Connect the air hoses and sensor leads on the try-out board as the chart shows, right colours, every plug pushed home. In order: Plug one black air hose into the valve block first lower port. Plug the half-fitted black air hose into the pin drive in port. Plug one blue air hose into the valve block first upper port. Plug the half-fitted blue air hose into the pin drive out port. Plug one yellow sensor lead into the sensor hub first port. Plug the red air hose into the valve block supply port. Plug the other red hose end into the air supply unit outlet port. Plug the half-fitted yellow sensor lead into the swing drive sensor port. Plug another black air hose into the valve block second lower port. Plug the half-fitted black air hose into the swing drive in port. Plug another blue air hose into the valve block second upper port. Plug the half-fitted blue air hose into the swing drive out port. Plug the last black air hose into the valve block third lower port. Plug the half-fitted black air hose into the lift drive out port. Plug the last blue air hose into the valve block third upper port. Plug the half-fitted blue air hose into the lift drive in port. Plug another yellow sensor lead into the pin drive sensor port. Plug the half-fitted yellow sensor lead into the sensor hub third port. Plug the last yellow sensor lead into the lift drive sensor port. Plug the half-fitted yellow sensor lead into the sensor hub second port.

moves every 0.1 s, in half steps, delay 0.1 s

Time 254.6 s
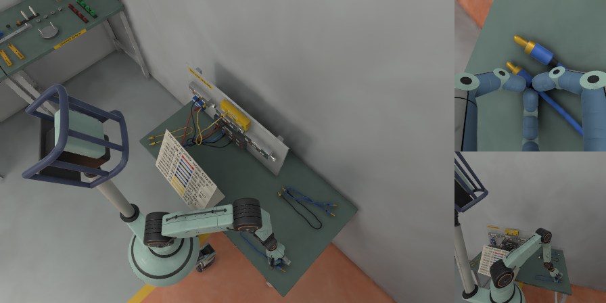C565 R560880273543582463437557553008t500486631i513504631m492505632e510744301

R502480499t500503499i495500498m505497496
R500472500t500502499m504498497
R498470499
R500482500t500501500
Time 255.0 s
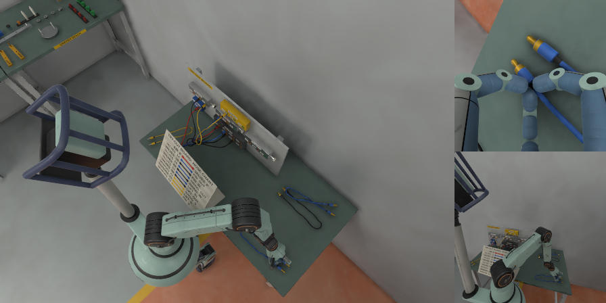C565 R560875273544582463438558553006t500488630i512505631m492504632e508739301

R500494500i496499498m505498497
hold
hold
R500486516t500502499i495498497m506497496
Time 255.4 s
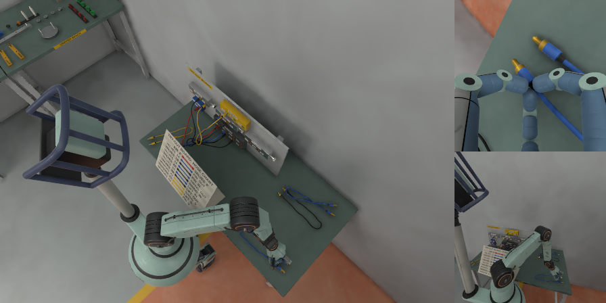C565 R560874273544582463438558553006t500489631i512505631m492504632e507739301

R501470535499498498500t500503498i493497496m507496495
R500456554497498495500m508496495
R499444566496498493500
R494440575496498493500t500502500i492497496
